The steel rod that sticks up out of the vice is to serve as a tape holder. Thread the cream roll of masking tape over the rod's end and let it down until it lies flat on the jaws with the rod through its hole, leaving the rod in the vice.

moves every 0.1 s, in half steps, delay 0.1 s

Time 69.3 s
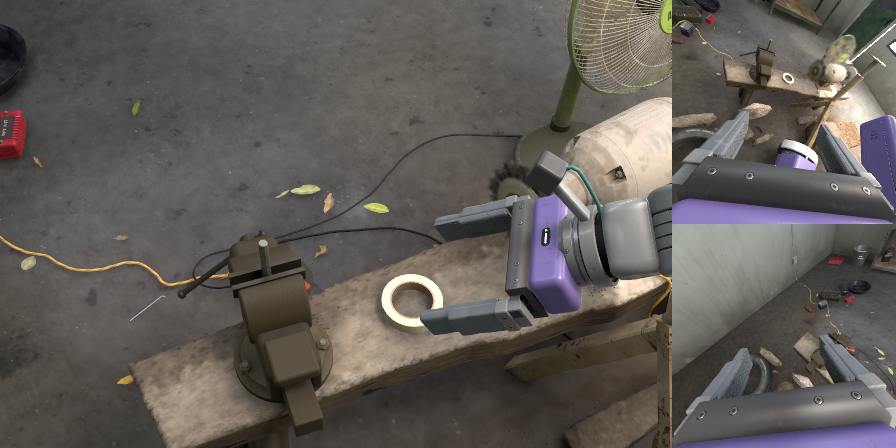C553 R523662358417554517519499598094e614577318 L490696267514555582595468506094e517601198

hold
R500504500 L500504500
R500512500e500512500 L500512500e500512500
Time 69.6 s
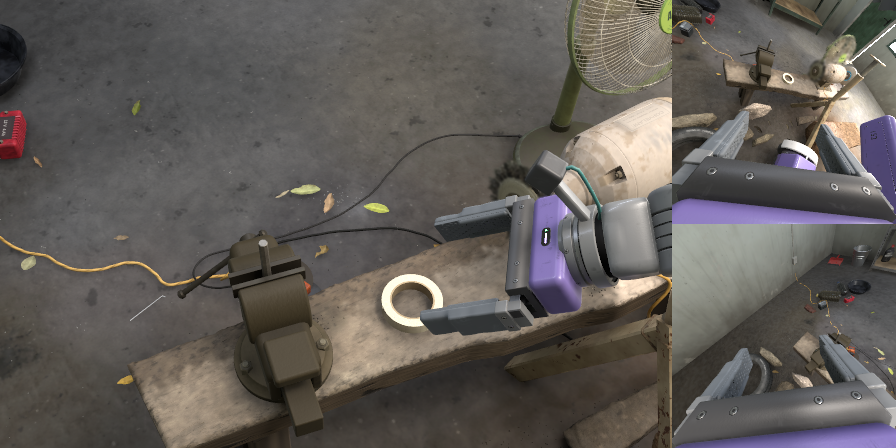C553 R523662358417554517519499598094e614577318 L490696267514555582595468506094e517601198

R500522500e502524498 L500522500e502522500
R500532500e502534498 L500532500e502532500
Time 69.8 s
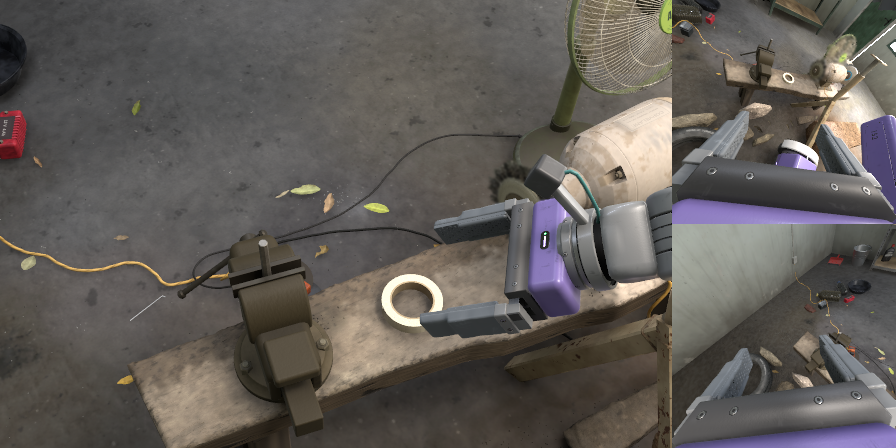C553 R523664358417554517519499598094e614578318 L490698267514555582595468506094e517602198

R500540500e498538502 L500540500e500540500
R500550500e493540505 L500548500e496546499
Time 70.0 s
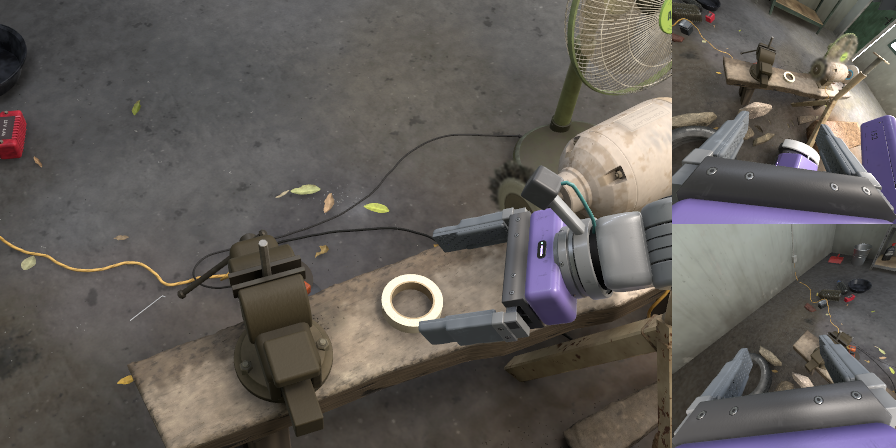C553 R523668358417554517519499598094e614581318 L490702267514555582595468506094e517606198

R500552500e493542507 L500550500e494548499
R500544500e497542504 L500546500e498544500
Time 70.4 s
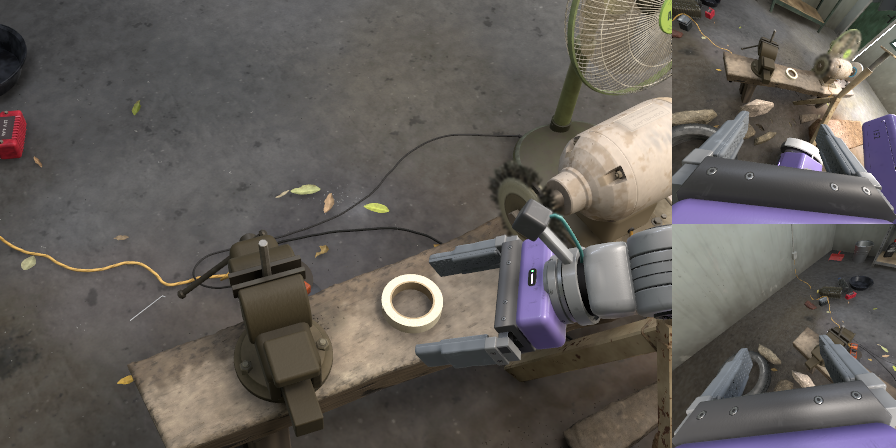C553 R523679358417554517519499598094e613591319 L490713267514555582595468506094e516616198

R500538500e500540498 L500538500e502538500
R500540500e500540498 L500540500e500540500
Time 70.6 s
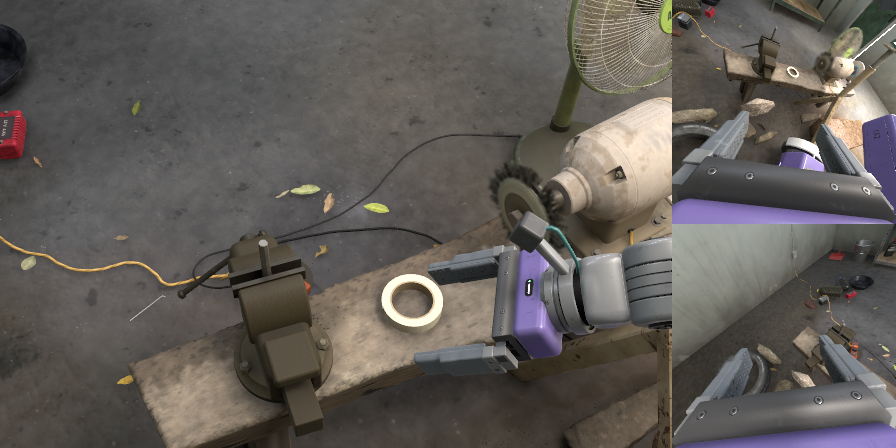C553 R523683358417554517519499598094e613595319 L490717267514555582595468506094e516620198

R500540500e500540502 L500540500e500540500
R498540500e500540500 L500538500e500538500
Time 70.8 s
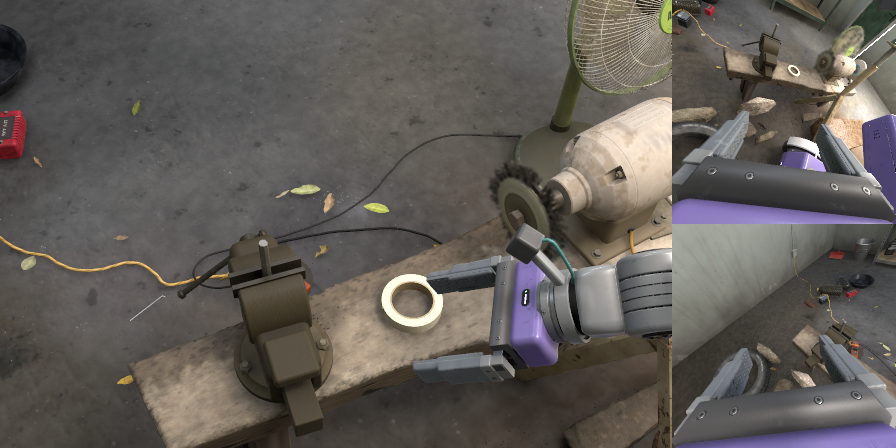C553 R523687358417554517519499598094e613599319 L490722266514555582595468506094e516625198

R500540500e500540498 L500540500e502540500
R500540500e502542498 L500540500e500540500
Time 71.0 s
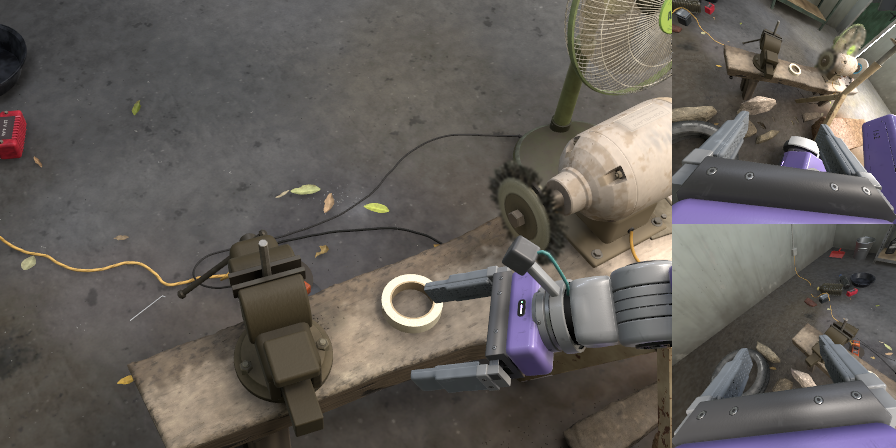C553 R523692358417554517519499598094e612604319 L490726267514555582595468506094e516629198

R500540500e502542500 L500540500e500540500
R500540500e500540500 L500542500e500540500
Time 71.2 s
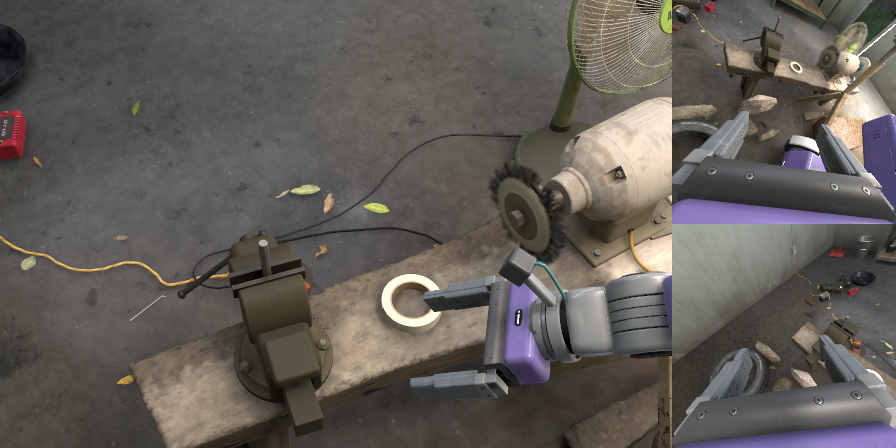C553 R523696358417554517519499598094e613608319 L490731266514555582595468506094e516634198

R500538500e500540498 L500540500e500540500
R500540500e500540500 L500540500e500540500
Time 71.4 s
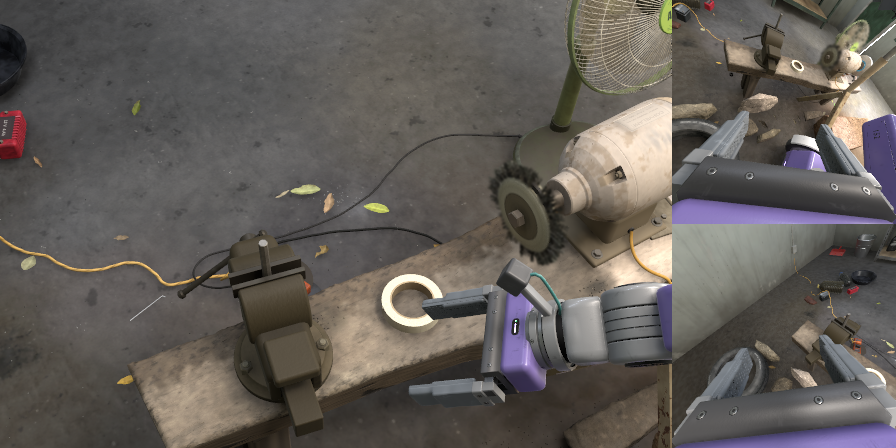C553 R523701358417554517519499598094e613613319 L490735267514555582595468506094e516638198

R500540500e500540500 L500538500e500540500
R500540500e500540500 L500540500e500540500
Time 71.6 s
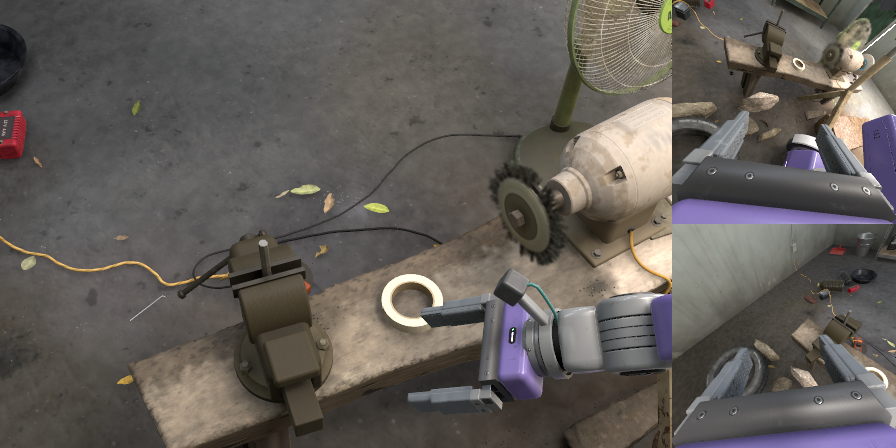C553 R523704358417554517519499598094e613617319 L490739266514555582595468506094e516643198

R500534500e505540497 L500534500e504536501
R500526500e511538491 L500526500e508530499
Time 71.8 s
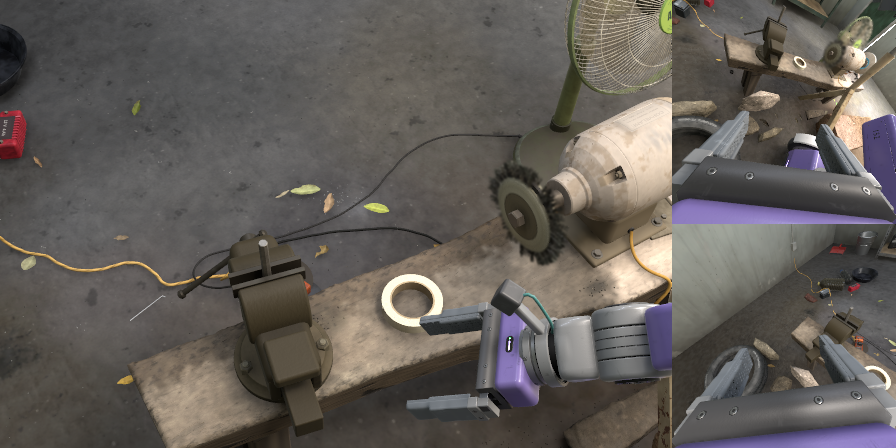C553 R523709358417554517519499598094e613622319 L490743267514555582595468506094e516647198

R500514500e507524493 L500514500e506518499
hold
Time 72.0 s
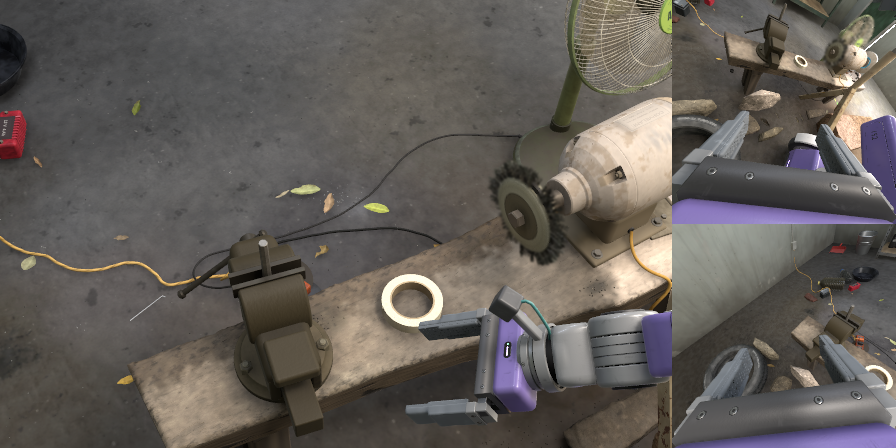C553 R523712358417554517519499598094e614626318 L490747267514555582594468506094e517651198

hold
hold
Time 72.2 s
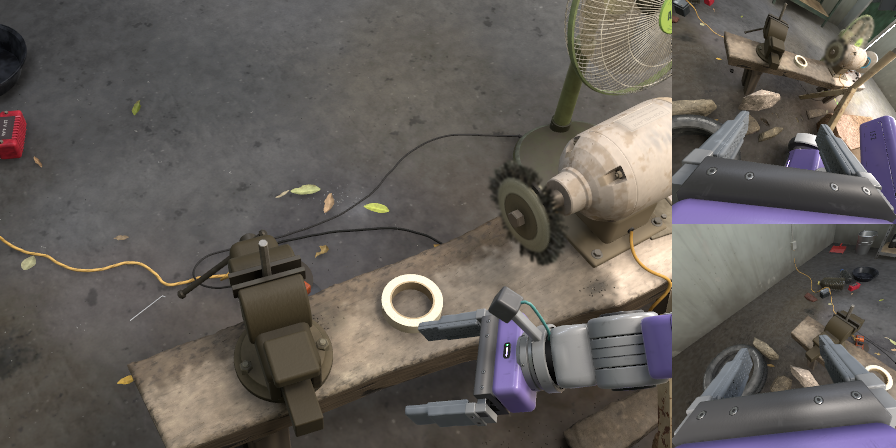C553 R523712358417554517519499598094e614627317 L490746267514555582595468506094e517651198

hold
hold
R501514510
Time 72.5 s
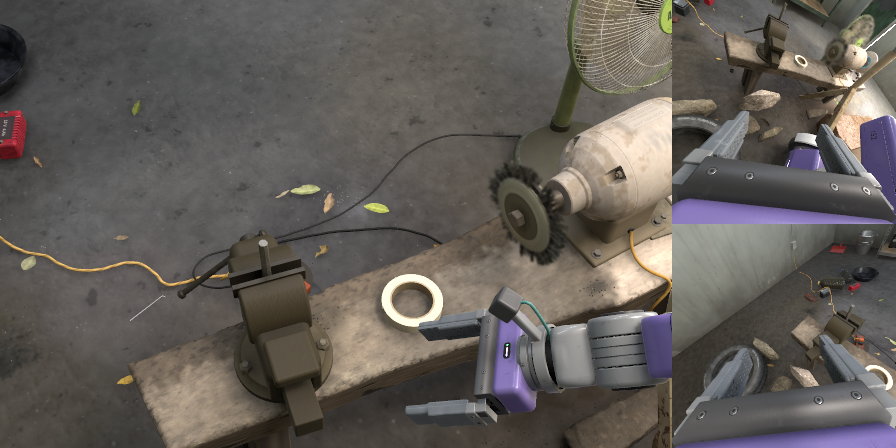C553 R523712358417554517519499598094e614627317 L490746267514555582595468506094e517651198

R501530522500502500500
R502548541498508498500
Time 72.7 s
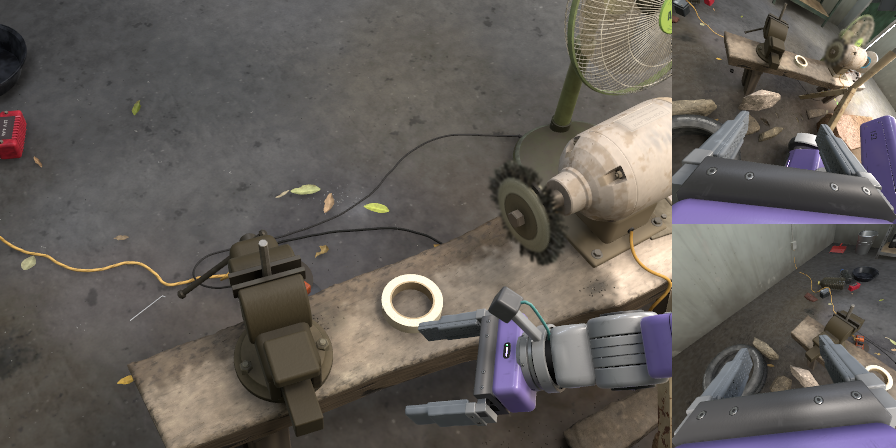C553 R523713359417554517519499598094e613627319 L490746266514555582595468506094e517651198

R504562557498514498500
R505572567498516498500
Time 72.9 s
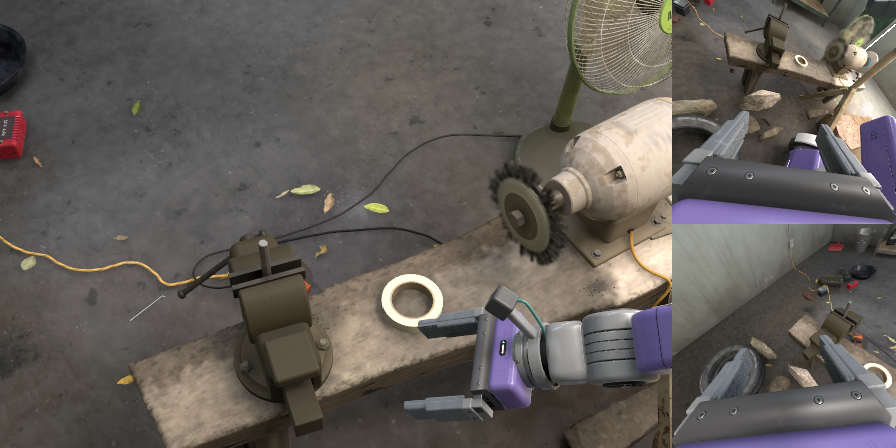C553 R523718363418555518521499598094e608628323 L490747267514555582595468506094e517651198

R506578572498518498495
R508578574498520498500
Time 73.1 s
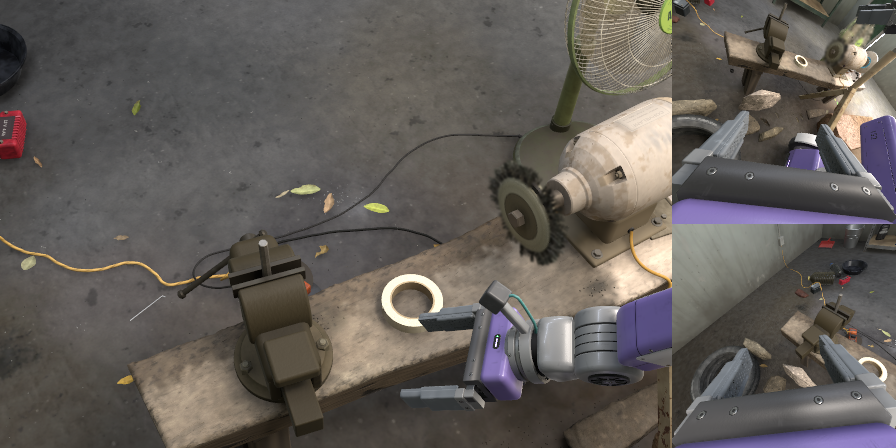C553 R524726370420555523527500596094e601630331 L490747267514555582595468506094e517651198

R510576574498520498487
R508576574498518498500
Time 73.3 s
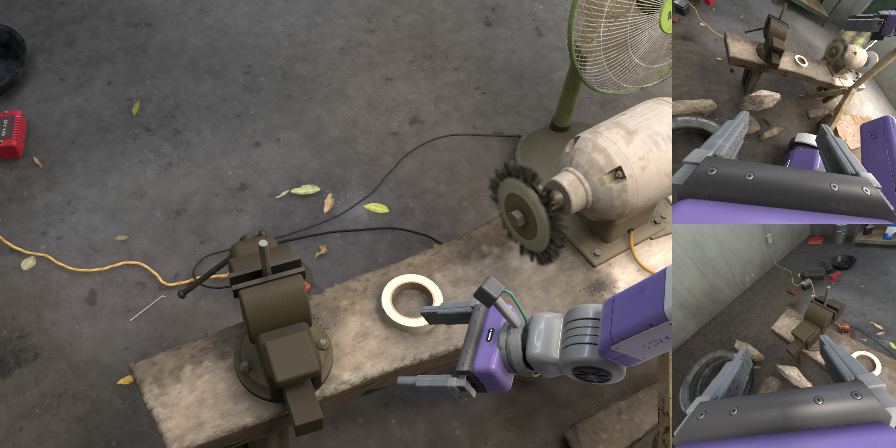C553 R525735378422556528534500594094e594635339 L490747267514555582595468506094e517651198

R510578576499518496480
R508576574499520496500
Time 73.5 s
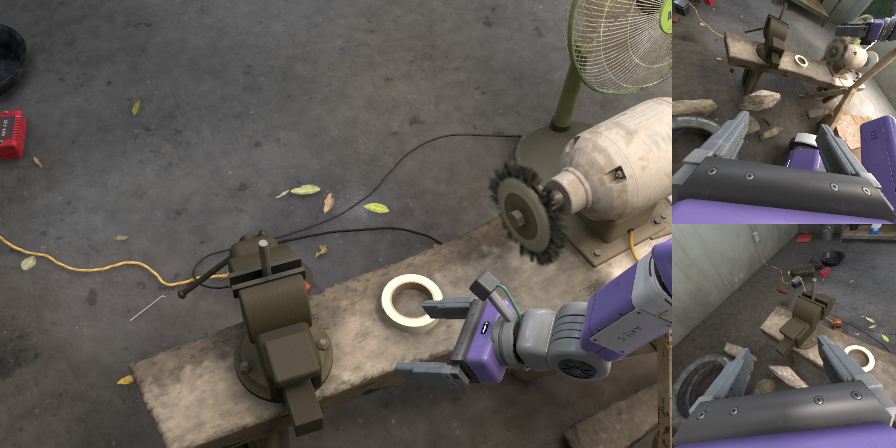C553 R526744387425557533541501591083e588640346 L490747267514555582595468506094e517651198

R508576574498520498493
R510576574498520498500
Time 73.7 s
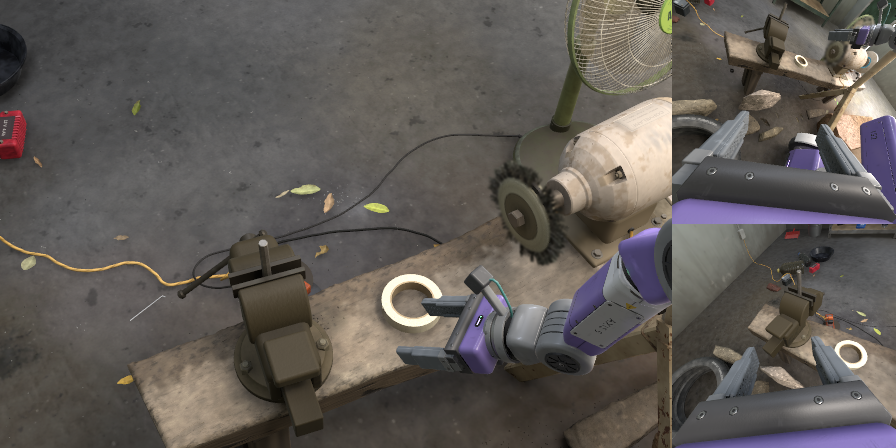C553 R527752395428559538547501588074e583647353 L490747267514555582595468506094e517651198

R510578572498520498493
R508578572499520496500
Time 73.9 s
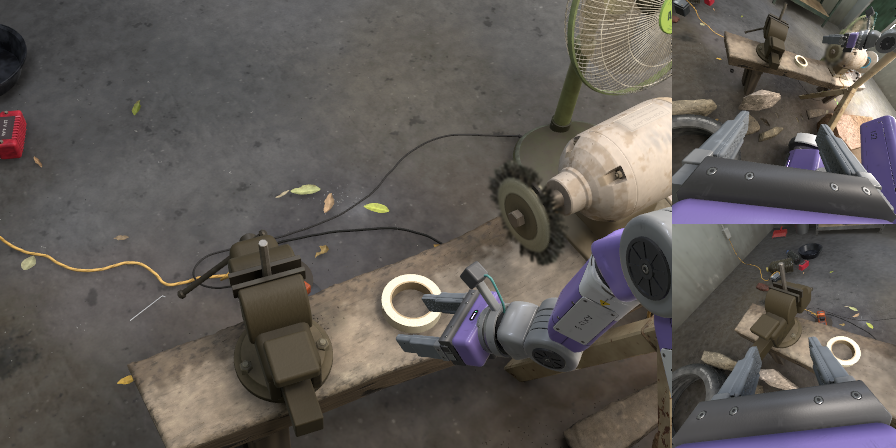C553 R528761403432559543554501584067e579655358 L490747267514555582595468506094e517651198

R506578572499518496492
R505578569498518498500
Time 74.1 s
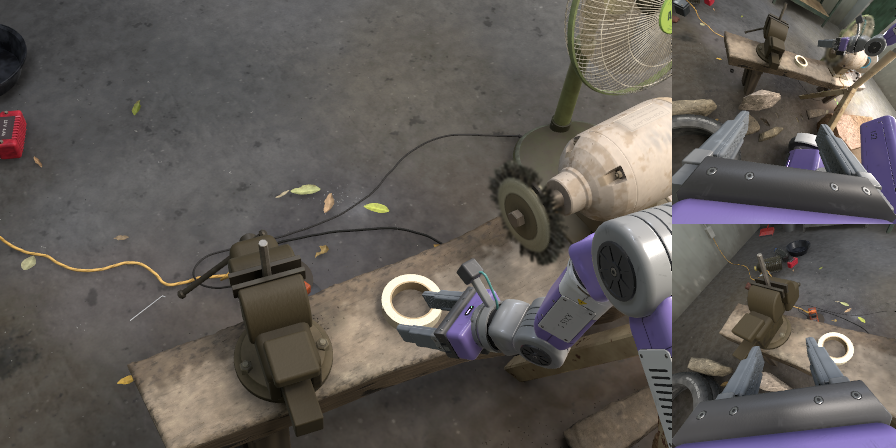C553 R529770411436561547560501580060e575663363 L490747267514555582595468506094e517651198

R505580567498520498500
R501580567498520498500
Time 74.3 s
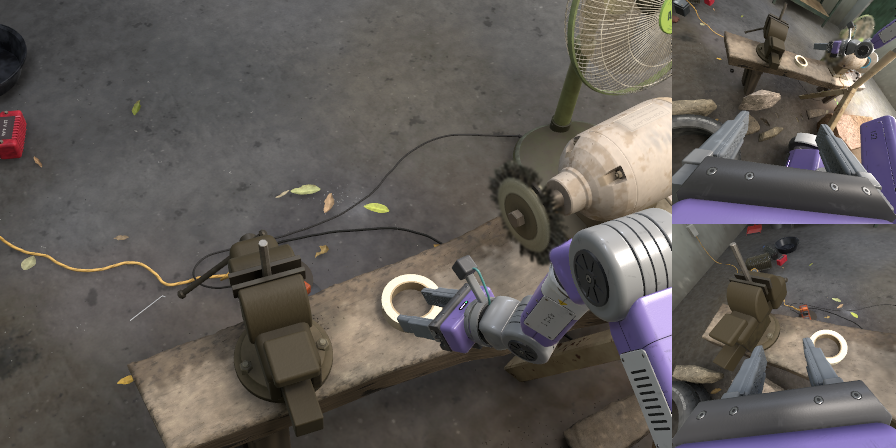C553 R529778419440562551565501576052e572671366 L490747267514555582595468506094e517651198

R499582564498520498500
R496584560498520498500
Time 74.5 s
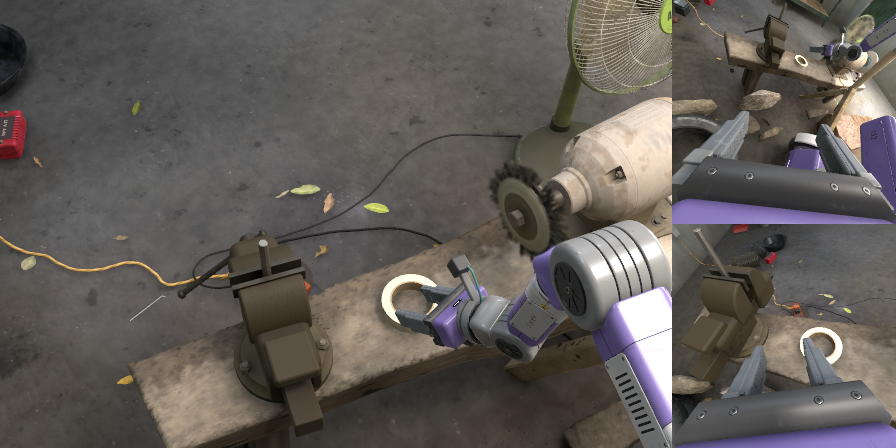C553 R530788426444562555570500571052e570681369 L490747267514555582595468506094e517651198

R495580554498518498500
R490566541498512498500
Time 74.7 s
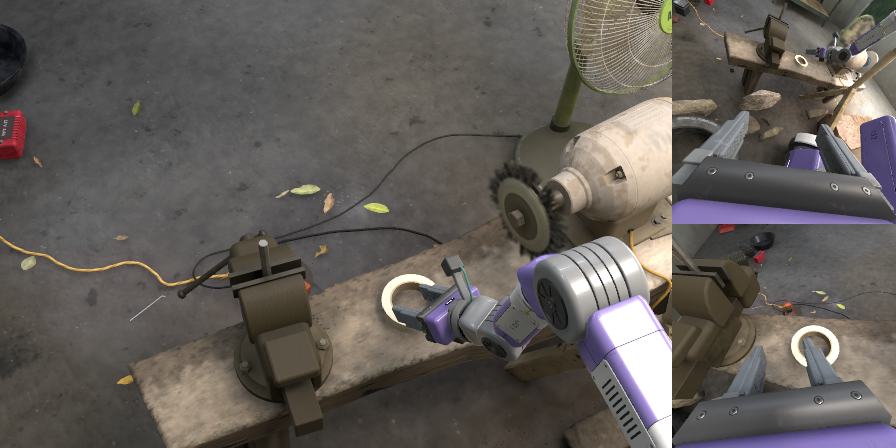C553 R530797433449563558575500566052e567691371 L490747267514555582595468506094e517651198

R488550527
R492532515
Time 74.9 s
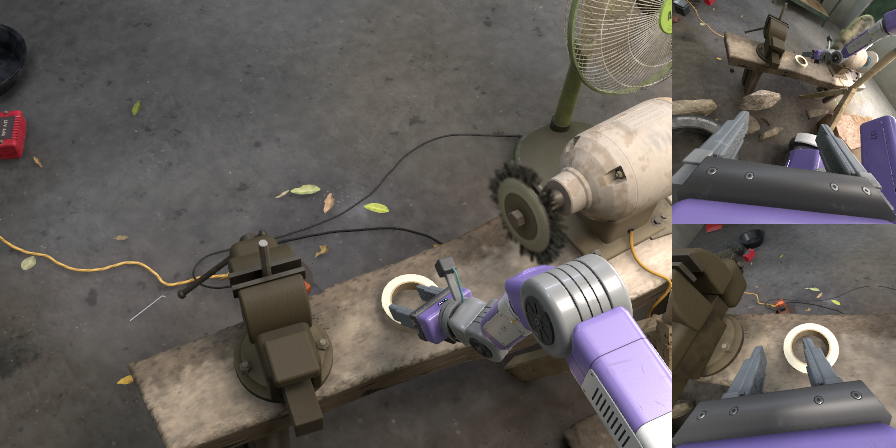C553 R529805438452564560578500562052e566700371 L490747267514556582595468506094e517651198

R497516508
R497504504
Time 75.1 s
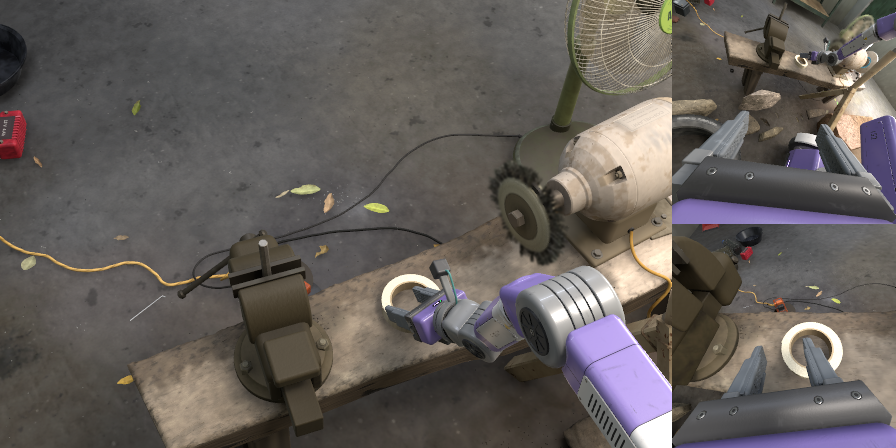C553 R528809440453564560579500562052e566705372 L490747267514555582595468506094e517651198

hold
hold
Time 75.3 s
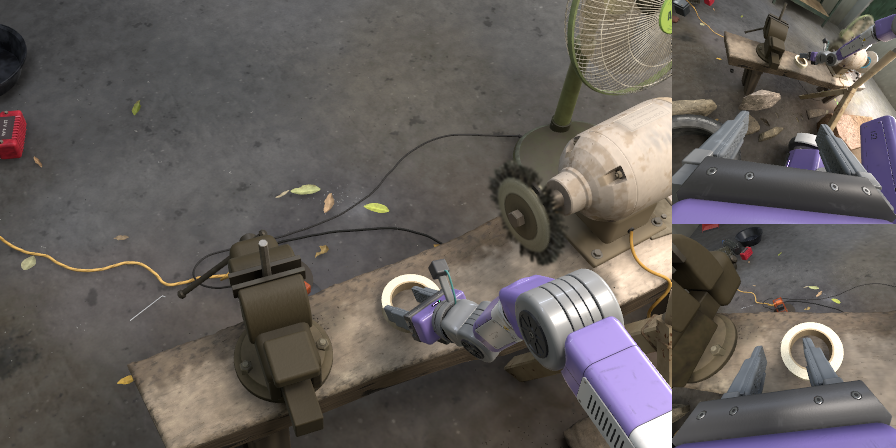C553 R528810440453564560579500562052e566706372 L490747267514555582595468506094e517651198

R495512503
R490526511
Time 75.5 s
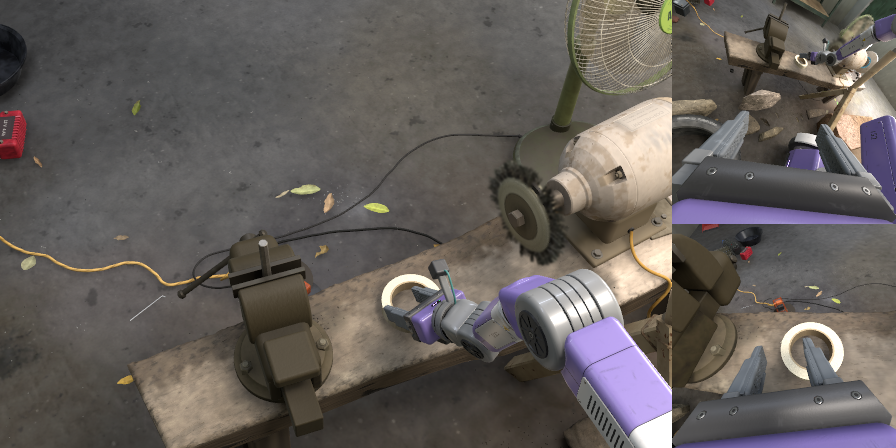C553 R528810440453564560579500562052e566706372 L490747267514555582595468506094e517651198

R486542516
R483552520
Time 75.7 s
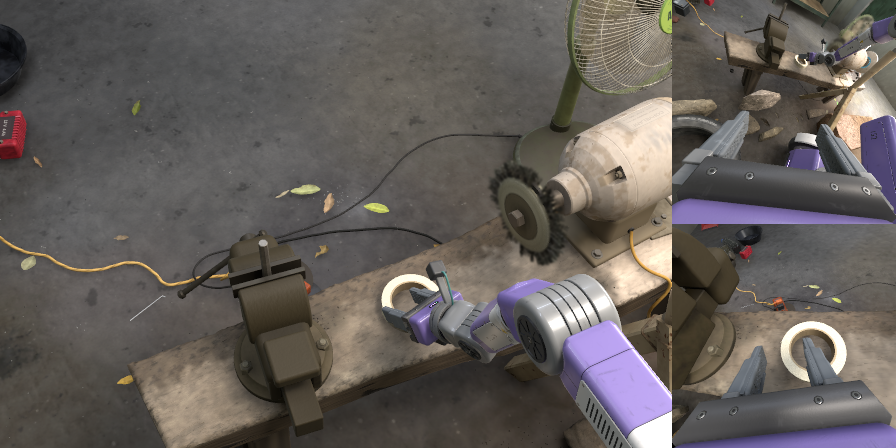C553 R527813441453564560579500562052e566709371 L490747267514555582595468506094e517651198

R485550520
R488540516
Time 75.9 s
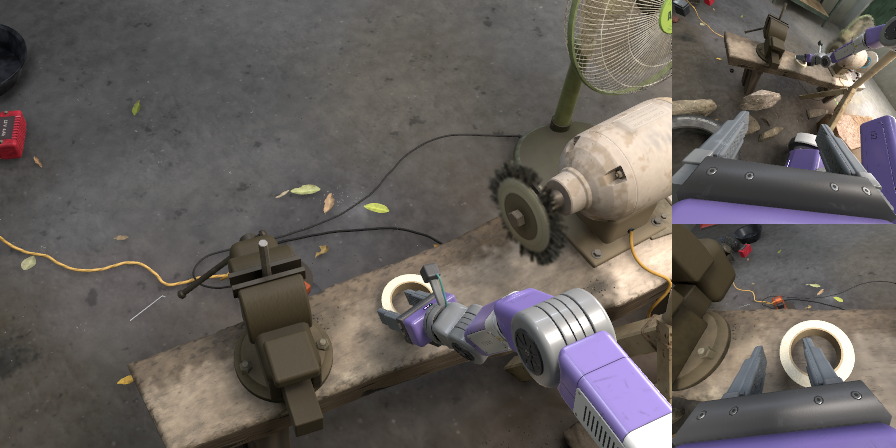C553 R525818444453564560579500562052e567717371 L490747267514555582595468506094e517651198

R490530511
R493524507
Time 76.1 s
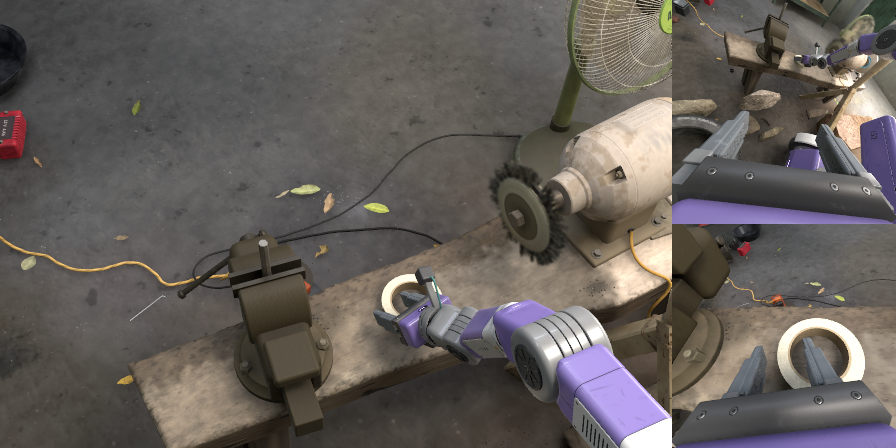C553 R523823446453564560579500562052e568725369 L490747267514555582595468506094e517651198

R497514506
hold
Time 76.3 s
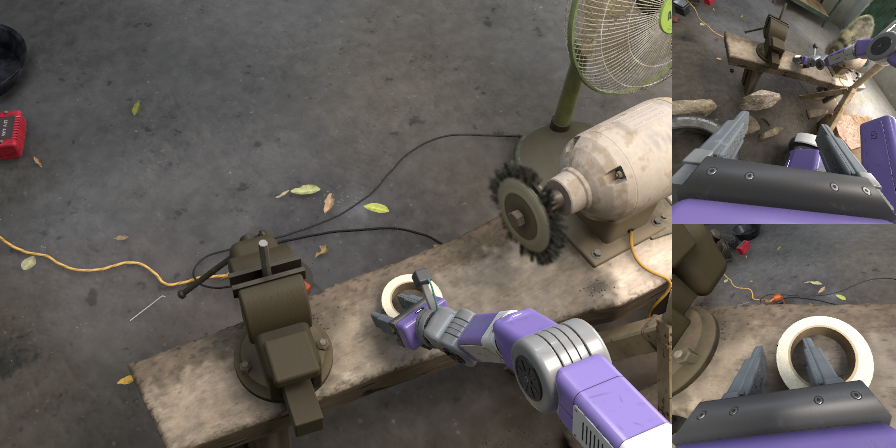C553 R522826446453564560579500562052e569729368 L490747267514555582595468506094e517651198

hold
R500498500500500500460
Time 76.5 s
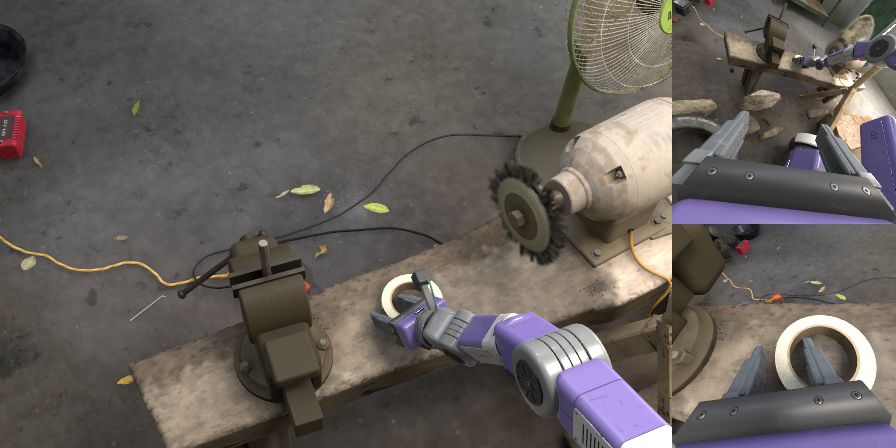C553 R522826447453564560579500562052e569730368 L490747267514555582595468506094e517651198

R500500500500500500460
R500500500500500500460
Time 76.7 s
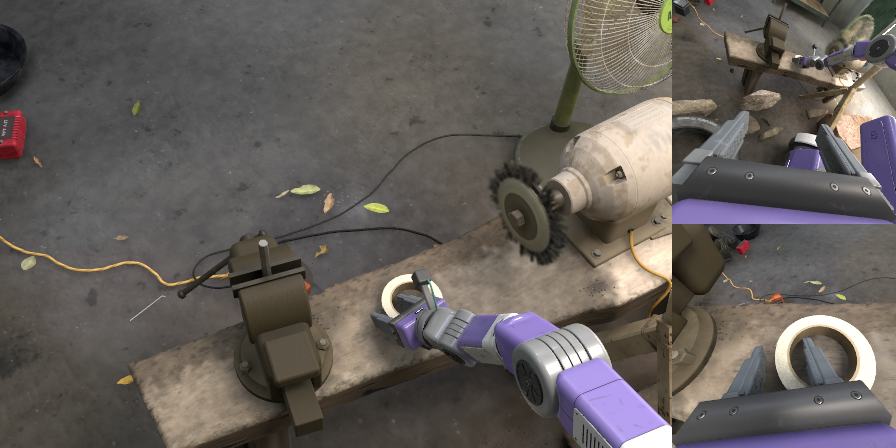C553 R523826447453564560579500562052e569730368 L490747267514555582595468506094e517651198

hold
hold
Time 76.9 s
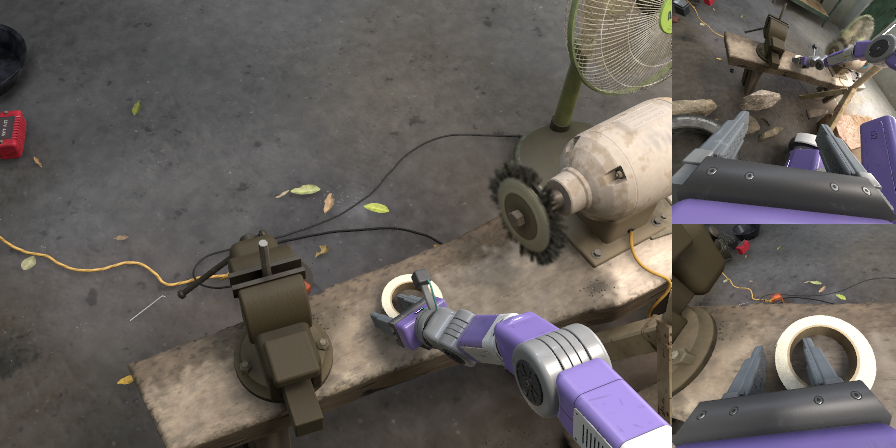C553 R522826447453564560579500562052e569730368 L490747267514555582595468506094e517651198

R500500500500500500461
hold
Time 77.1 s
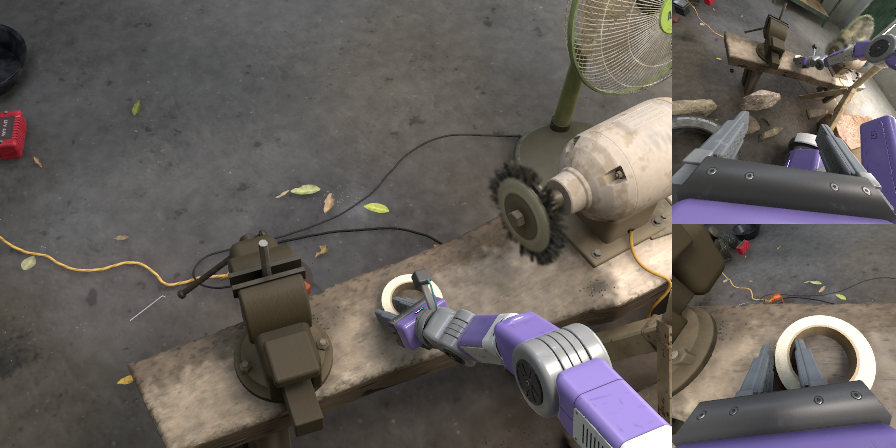C553 R523826447453564560579500562025e569730368 L490747267514555582595468506094e517651198

hold
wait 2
R500486500
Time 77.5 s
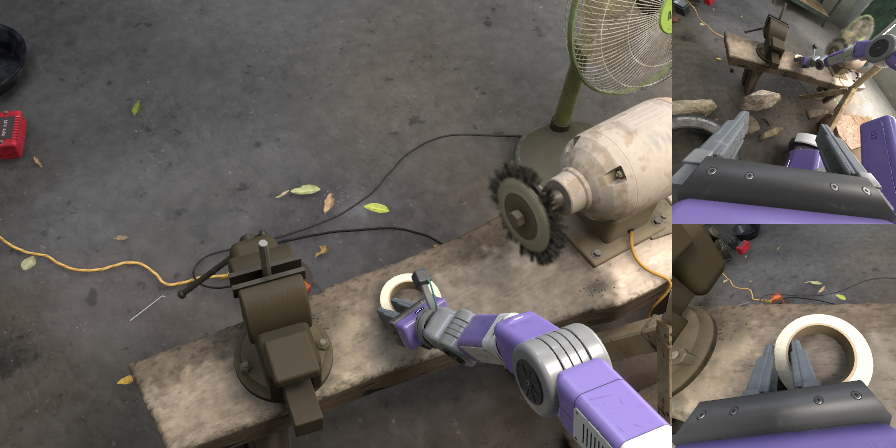C553 R523826447453564560579500562023e569730368 L490747267514555582595468506094e517651198

R498466500
R496440499
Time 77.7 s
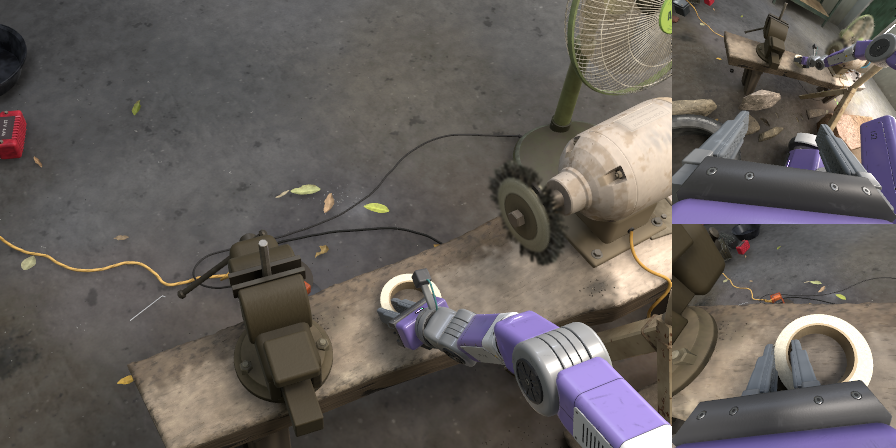C553 R523825447453564560579500562023e569729368 L490747267514555582595468506094e517651198

R494420497500498500500
R488406498500494500500
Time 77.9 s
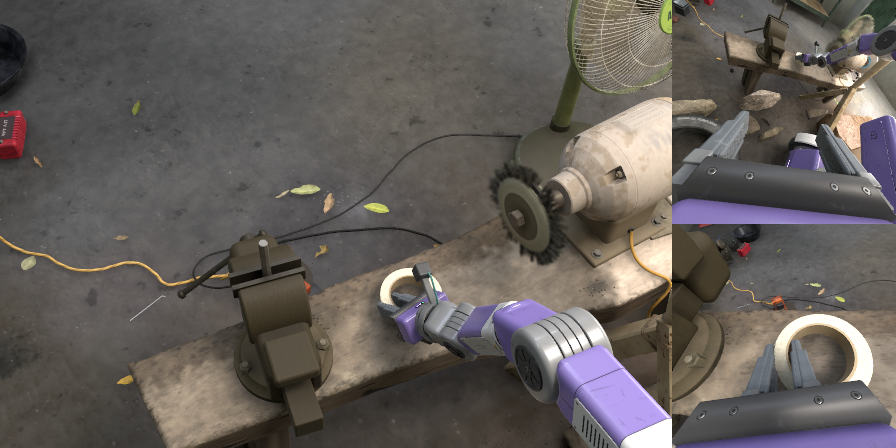C553 R522819447453564560579500562023e567721370 L490747267514555582595468506094e517651198

R482400496500492500500
R477400493500492500500
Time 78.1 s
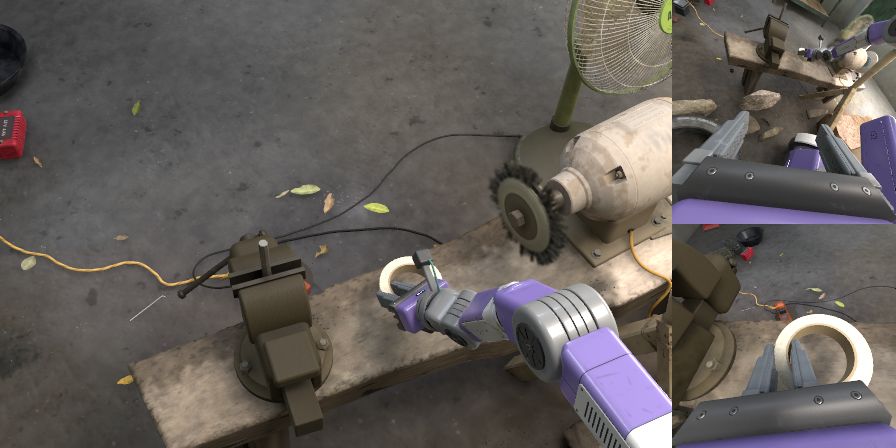C553 R521809446451564559578500563023e566710371 L490747267514555582595468506094e517651198

R471402492500492498500
R465404491500492500500
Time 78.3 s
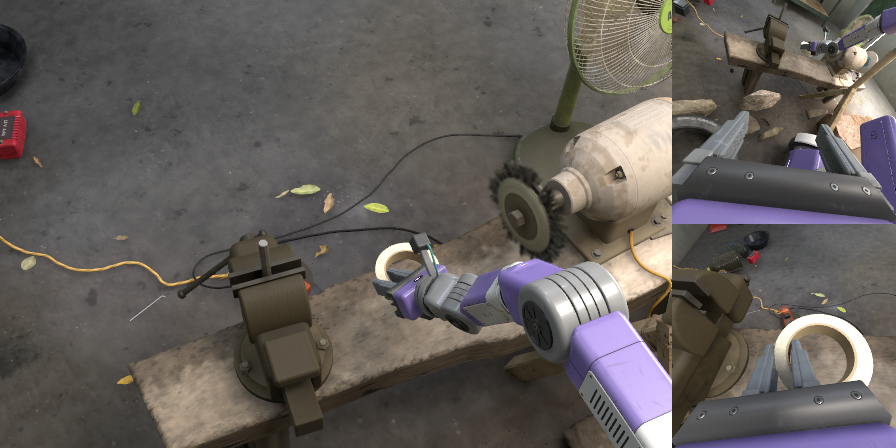C553 R519798446450564558576500565023e566699372 L490747267514555582595468506094e517651198

R459408490500494500500
R451412487500494500500
